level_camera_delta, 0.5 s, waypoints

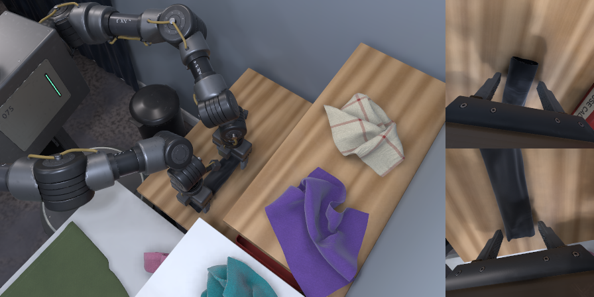R -109 1019 366, 0 100 0, 80 0 -61, 73. L 1 1019 505, 0 100 0, 79 0 -61, 76. Base. Camera 1842, -2 88 47, 100 3 0

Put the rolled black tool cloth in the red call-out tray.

R500509500500500500499 L500509500500500500500 B500500500
